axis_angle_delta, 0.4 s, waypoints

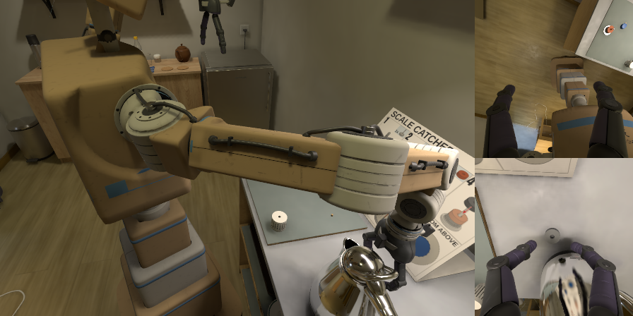R 388 -549 55, 0 0 -100, -37 -93 0, 56, tips 0 -37 146, 0 36 147. L 365 184 421, 0 0 -100, 0 -100 0, 126, tips 0 75 146, 0 -74 147. Base. Camera -62 -643 623, 43 68 -60, 84 -54 0

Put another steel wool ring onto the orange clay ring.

right position: 0.1 0.2 0.0; rotation: -0.68 -0.55 -0.49 0.1; gripper: 5.7; thumb: 0.0 0.0 0.0; index: 0.0 0.0 0.0
left position: 0.0 0.0 0.0; rotation: -0.75 -0.66 0.06 0.1
base: 0.0 0.0 0.0
